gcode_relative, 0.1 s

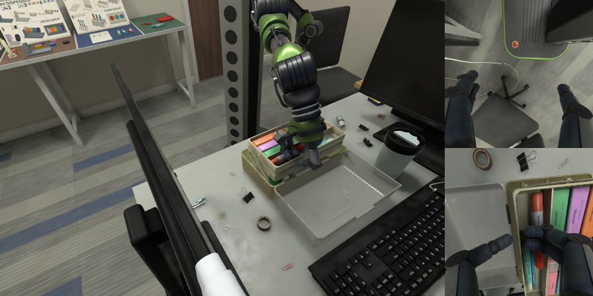R 358 -607 871, -8 4 -100, -87 49 9, 17, tips 0 -18 130, 12 17 130, -12 16 130. L 98 208 733, 5 -3 -100, -100 6 -5, 126, tips 0 75 145, 12 -74 147, -12 -74 147. Base. Camera 442 -1060 1328, -43 60 -68, 85 53 -6

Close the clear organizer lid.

T1 G91 G1 X0.0 Y0.0 Z0.0 A0.0 B0.0 C0.0 S16.6
